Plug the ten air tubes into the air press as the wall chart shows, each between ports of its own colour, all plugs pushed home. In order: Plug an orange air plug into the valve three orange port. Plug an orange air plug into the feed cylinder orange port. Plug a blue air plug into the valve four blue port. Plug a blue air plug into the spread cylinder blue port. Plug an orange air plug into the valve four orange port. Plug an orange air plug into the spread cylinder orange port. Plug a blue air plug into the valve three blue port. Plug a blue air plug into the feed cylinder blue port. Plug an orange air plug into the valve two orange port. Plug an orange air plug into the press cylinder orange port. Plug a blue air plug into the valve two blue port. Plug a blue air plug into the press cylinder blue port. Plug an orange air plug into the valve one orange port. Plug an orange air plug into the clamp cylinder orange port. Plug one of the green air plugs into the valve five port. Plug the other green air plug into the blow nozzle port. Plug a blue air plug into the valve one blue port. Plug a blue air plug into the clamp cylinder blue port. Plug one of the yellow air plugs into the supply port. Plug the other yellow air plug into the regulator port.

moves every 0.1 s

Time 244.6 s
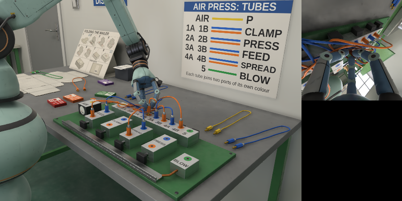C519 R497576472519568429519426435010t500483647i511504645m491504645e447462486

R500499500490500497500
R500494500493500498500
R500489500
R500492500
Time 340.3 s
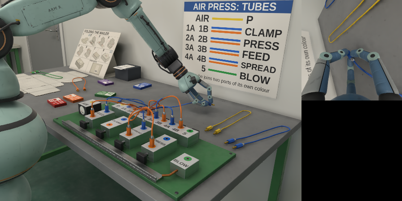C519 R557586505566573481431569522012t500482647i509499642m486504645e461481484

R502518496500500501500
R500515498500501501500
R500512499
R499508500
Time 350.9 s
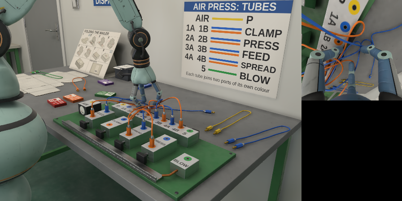C519 R495579489510599509571487569052t500466646i529517646m471516646e445445466

R506501506
R505502505
R505504505m500502500
R505505505m501503501
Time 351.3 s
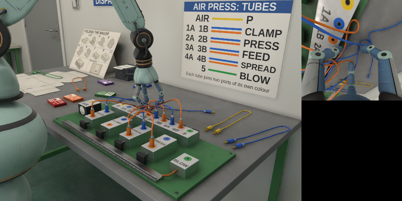C519 R498580492510599509571487569052t500466646i529517646m470515646e446447467

R503503503
Rm501504501
R500497501
R500493501m501505500
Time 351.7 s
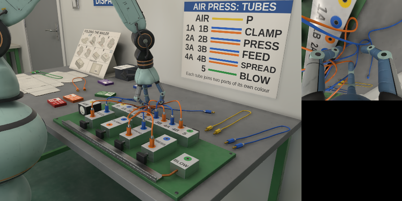C519 R499580492510599509571486569052t500466646i529517646m470515647e447447468

R500489501
R501485500m501505500
R501478500
R501471501
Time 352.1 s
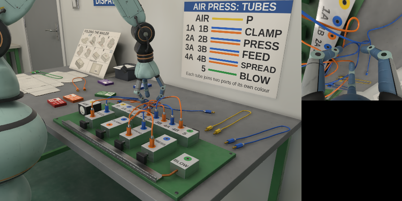C519 R499574493510599510571486569052t500466646i529517646m471517647e443443466

R500467501
R500468500
R501480500
hold
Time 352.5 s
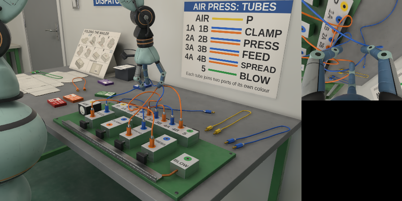C519 R499562492510599510571486569052t500466646i529517646m471518647e437438463

hold
Rm501502500
R500499500
R505499497
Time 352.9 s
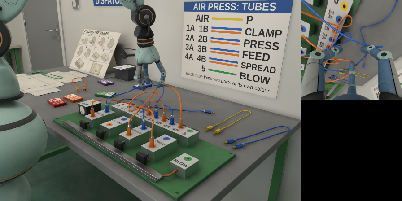C519 R499561493510599509571487569052t500466646i529517646m471518647e437437463

R510499494
R511500492
R511500492m500501500
R512499492
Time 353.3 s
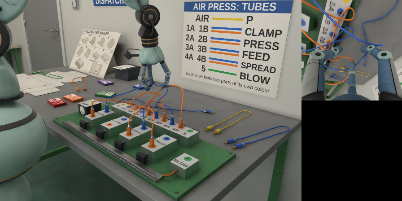C519 R503561489510599510571486569052t500466646i529517646m471519647e439439462

R511499492m499499500
R511499492m499498500
R510499493
R506500496m500499500
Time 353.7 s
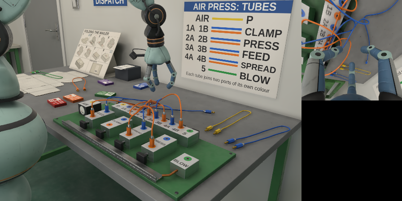C519 R508561486510599510571486570052t500466646i529517646m470517647e442440460

hold
hold
hold
R497488504498499500500t500512500i490494500m511494500
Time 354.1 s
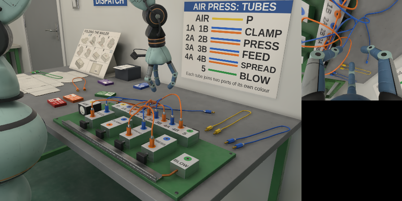C519 R508560486509599509571487570052t500466646i529517646m471517647e442440460

R493478510496497501500
R484479523492495502500t500511500i490494500
R475485535488493503500t500506498i491495497m509494496
R471491541486492504500t500501500i498499500m502499500
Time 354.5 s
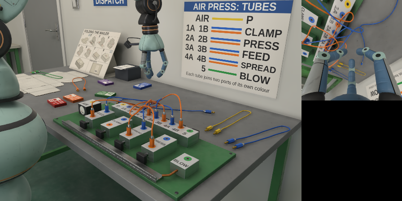C519 R500552497506600496564499577025t500479646i517510645m483510645e436438465

R470495542485491505500t500507497i491495496m510494496
R471498541485491506500t500498501i502501501m498501501
R472499539486491506500t500505499i494496498m506497498
R472502538486491507500t500497502i504502502m495503502
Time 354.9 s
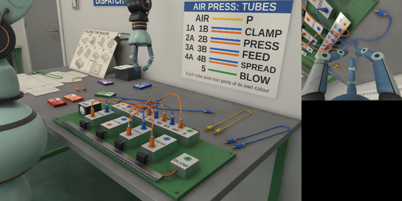C519 R487550514500597474552522582018t500482645i514508645m486508645e433443478

R473504538485491508500t500498501
R473507538485491508500
R473511538486492508500
R474518536486492509500
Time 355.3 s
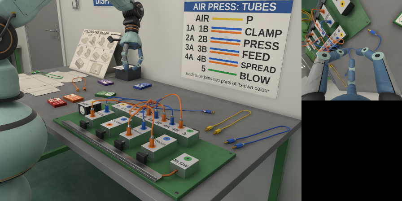C519 R475554531494588452537546580026t500479647i518510646m482511646e433457495

R476525534486492510500
R480535529487493510500
R484544523488493510500
R490547514489494509500
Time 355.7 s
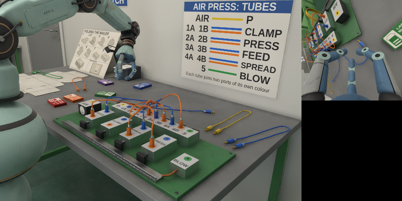C519 R466569542488575435520566572026t500479647i518510646m482511646e434485511

R496545505491496508500
R499538501495498505500
R500529500498499502500
R500517499
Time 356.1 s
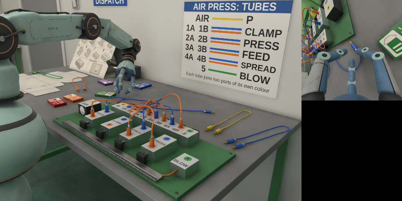C519 R465584542485569429514572568026t500479647i518510646m482511646e435511515

hold
hold
hold
R498504493
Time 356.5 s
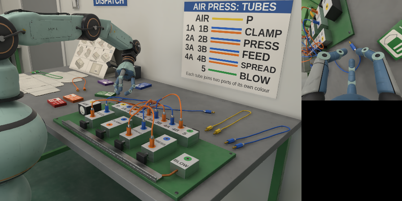C519 R465585542485569429514572568026t500479647i518510646m482511646e435511515

R496508485
R497510486499500500500
R498512491
R498513495
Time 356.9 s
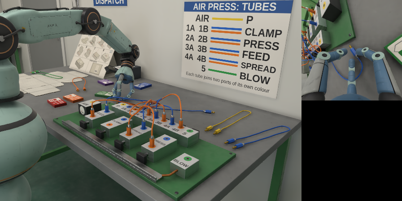C519 R464590537485569429514573567026t500479647i518510646m482511646e435506515

R499510497
R500508498
R500507499
Ri501502501
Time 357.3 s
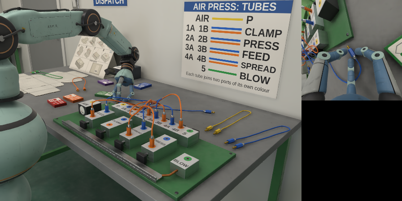C519 R464592536486569429514572567024t500479647i518507645m482507645e435507515

R499505498i501504502m499504502
Ri501506502m499506502
Ri501507502
Rt500504500i491499501m509499501
Ri486496495m514496495
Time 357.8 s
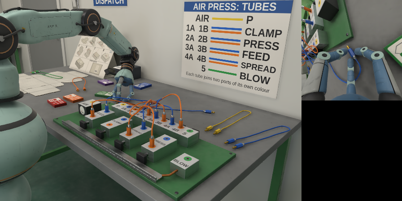C519 R464592536486569429514572568022t500479647i517506646m483506646e435507515

Ri487496495m513497495
Ri494500497m506501497
Ri494502498m505504499
hold
Ri494502499m504504500
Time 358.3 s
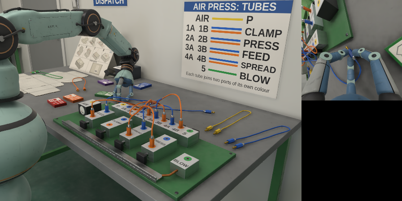C519 R464593536486569429514573567012t500483647i512503644m488503644e435507515

hold
Rm503504501
hold
hold
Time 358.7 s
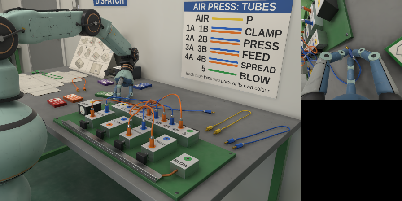C519 R464593536486569429514573567012t500483647i512503645m488503645e435507515

R500495499
R500489499i492500497
R500481500i491497497m506499498
R500478500m509495496
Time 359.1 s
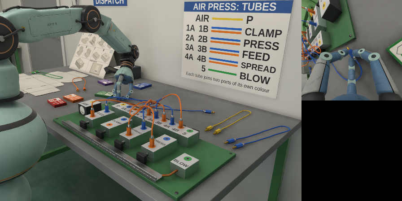C519 R464588536486569429514573567013t500483647i510504645m486508647e435503514

R500486500i492498497m511494495
Ri492500497m512495495
Rm512495495
R500500500i491502498
